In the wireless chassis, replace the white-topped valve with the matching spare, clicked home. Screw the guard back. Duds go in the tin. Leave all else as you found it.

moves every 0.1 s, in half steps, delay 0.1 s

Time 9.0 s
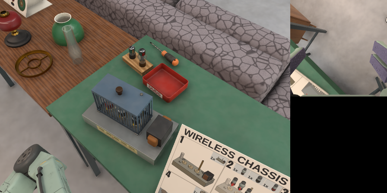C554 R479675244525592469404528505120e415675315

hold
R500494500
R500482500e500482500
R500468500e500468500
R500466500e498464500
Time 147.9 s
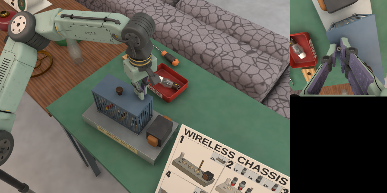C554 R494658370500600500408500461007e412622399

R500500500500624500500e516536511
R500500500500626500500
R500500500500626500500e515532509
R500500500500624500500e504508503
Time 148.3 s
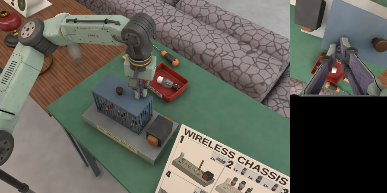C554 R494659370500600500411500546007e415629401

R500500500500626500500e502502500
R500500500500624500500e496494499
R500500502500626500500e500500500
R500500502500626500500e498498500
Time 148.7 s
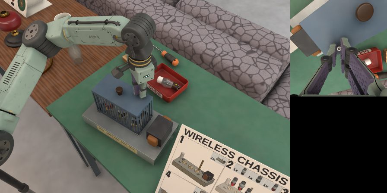C554 R494659370500600500480500598007e415629401

R500500502500624500500e500502500
R500500502500624498500e500502502
R500500502500624498500e496498501
R500500502500624498500e498498500
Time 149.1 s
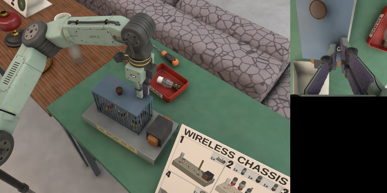C554 R494659370500600500565500576007e415629401

R500500502502626500500e494494499
R500500502502626500500e502504500
R500500502500626500500e498496500
R502500502500626500500e500502500
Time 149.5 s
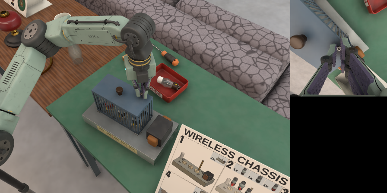C554 R494659370500600500600500497007e415629401

R502500502500624498500e496494499
R502500502500626500500e502502500
R502500502500626500500e498496500
R502500500500624500500e502502500
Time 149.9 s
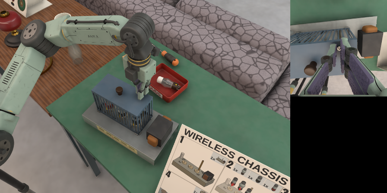C554 R494659370500600500560500420006e415629401

R502500500500618500500e508512501
R502500500500606500500
R502500500500564500500
hold
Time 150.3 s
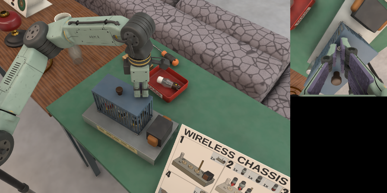C554 R494659370500600500486500401006e417633402

hold
R500500500502500500500
R500500500502500500516
hold
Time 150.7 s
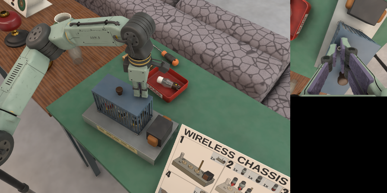C554 R494659370500600500482500402006e417633402

hold
hold
hold
hold
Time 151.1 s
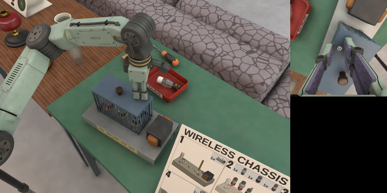C554 R494659370500600500482500402022e417633402

R500500500500494500500
R500500500500458500500e492482497
R500498500500420500500
R498498500500392500500e485468493
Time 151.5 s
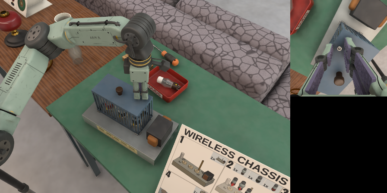C554 R494658370500600501510501400022e416630401

R500498500498380500500e481466493
R500498500498374500500
R498498500500374500500e482462489
R498500500500372500500
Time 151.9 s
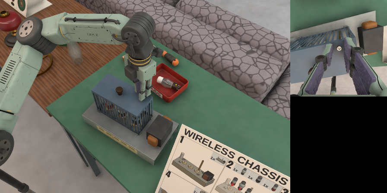C554 R494658370500600500583500444022e412623399

R500500500500374500500e491482494
R500500498500374500500
R502500498500376500500e500500500
R500498498500374500500e502504502
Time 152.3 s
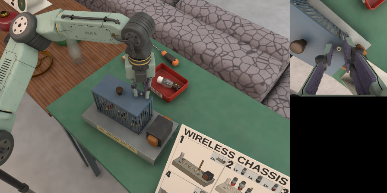C554 R494658370500600500595500530022e411620398

R500500498500376500500e502506502
R500500500500376500500e502504500
R500500500500374500500
R502500500500374500500e500498500
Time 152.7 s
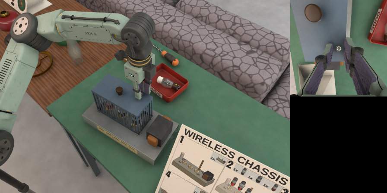C554 R494658370500600500537500593022e411620398

R502500500500374500500
R502500500500374500500e504508503
R500500500500374500500e502504500
R500500500500374500500e504508503
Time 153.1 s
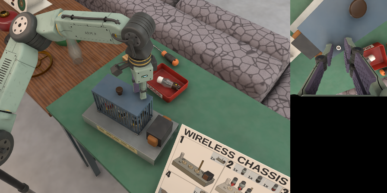C554 R494658370500600500450500586022e412620398

R500500500500376500500
R500500500500376500500e500500500
R500500502500376500500e502506502
R502502502500374500500e500504502
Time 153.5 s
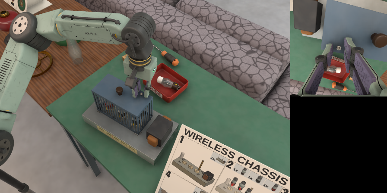C554 R494658370500600500401500516022e412620398

R502502502500374500500e498500500
R500502500500380500500e498498500
R500502500500400500478
R500500502500436500500
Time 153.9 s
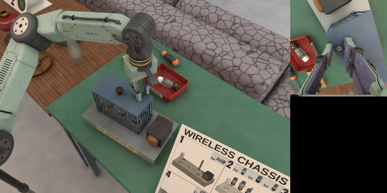C554 R494659370500600500422500437021e411619398

R498500500500476500500
hold
hold
hold
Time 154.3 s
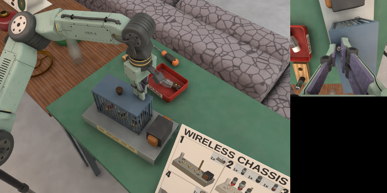C554 R494659370500600500429500429008e411619398

hold
hold
R500500500500506500500
R500500500500542500500
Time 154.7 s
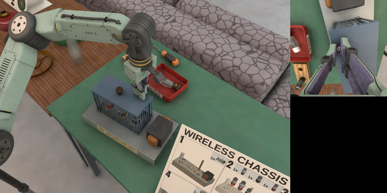C554 R494659370500600500428500430007e411619398

R500500500500582500500
R500500500500608500500e512532512
R500500500500618500500
R500500500500626500500e515532509
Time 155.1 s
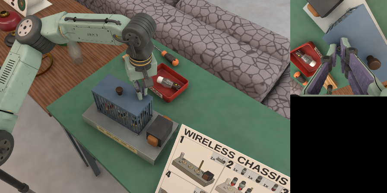C554 R494659370500600500400500493007e414625400

R500500500500624500500
R498500500500622500500e502510502
R498500500500624500500e500504502
R498500500500624500500e494496501
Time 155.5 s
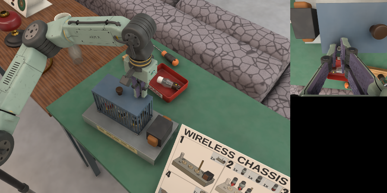C554 R494659370500600500432500573007e415629401

R498500502500626500500e498502502
R500500502500624500500e498502502
R500500502500624500500e500500500
R500500502500624500500e498496500
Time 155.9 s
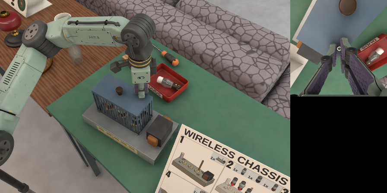C554 R494659369500600500515500599007e415629401

R500500502500624500500e496496499
R500500502500624500500e502502500
R500500502500626500500e498498500
R500500502500628500500e500504502
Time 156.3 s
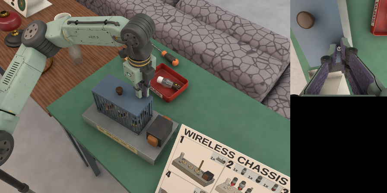C554 R494659370500600500587500550007e415629401

R500500502500624500500e496494499
R502500502500626500500e502504500
R502500502500626500500e498496500
R502500502500624500500e502502500
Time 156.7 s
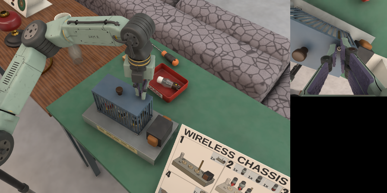C554 R494659370500600500593500464007e415629401

R502500502500626500500e498498500
R502500500500626500500e500502500
R502500500500624500500e506510501
R502500500500620500500e508516503
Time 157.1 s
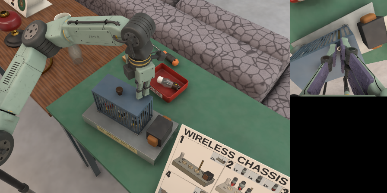C554 R494659370500600500530500405007e416630401

R502500500500604500500e500500500
R500500500500564500500
R500500500
hold
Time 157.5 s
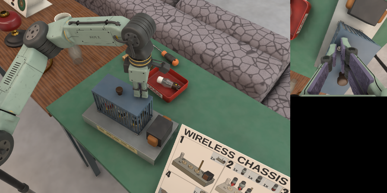C554 R494659370500600500481500402007e416631401

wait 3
R500502500
hold
hold
R500502500500500500515
hold
hold
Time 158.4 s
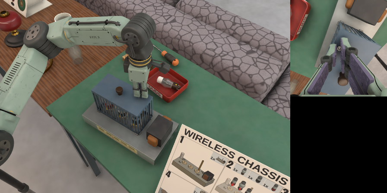C554 R494659370500600500481500402011e416631401

hold
hold
hold
R500502500500478500500e492490499
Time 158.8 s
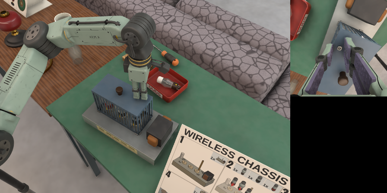C554 R494659370500600500481500402022e416631401

R500502500500438500500
R500500500500402500500e485470493
R500500500500382500500e481462491
R498500500500376500500
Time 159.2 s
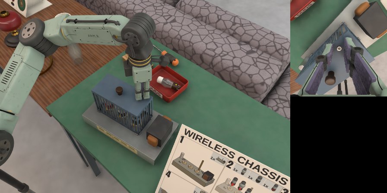C554 R494659370500600500540500408022e413625400

R498498500500374500500e484466489
R500500500500376500500e491482494
R500500500500376500500
R500500498500376500500e500500500
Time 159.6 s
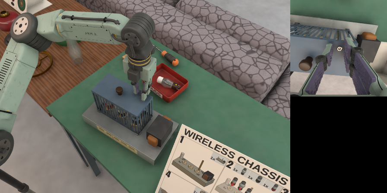C554 R494659370500600500597500475022e411620398

R500500498500376500500e500502500
R500500498500376500500e502504500
R500498500500376500500
R500500500500376500500e500498500
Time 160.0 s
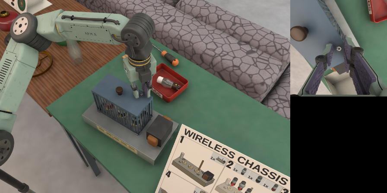C554 R494659370500600500580500560022e411620398

R500500500500376500500e504506503
R502502498500376500500
R502500498500374500500e504504501
R500500500500374500500
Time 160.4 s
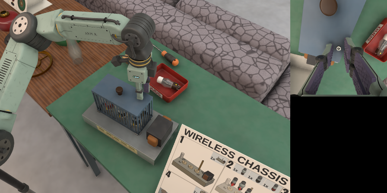C554 R494658370500600500504500600022e411620398

R502500500500374500500e502506502
R502500502500374500500
R502500500500376500500e502506502
R500500502500372500500
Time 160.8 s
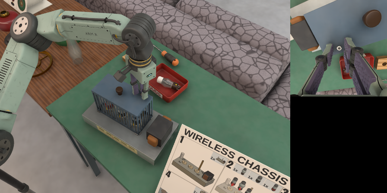C554 R494658370500600500424500565022e411620398

R500500500500376500500e500504502
R500500502500374500500e500504502
R500502500500374500500e500504502
R500502502500380500500
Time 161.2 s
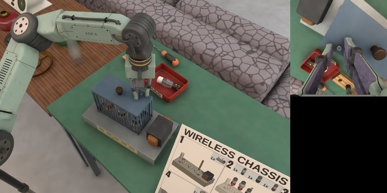C554 R494659370500600500402500481022e412620398

R500502502500388500500
R500502502500414500478e498502502
R500504500500454500500
hold
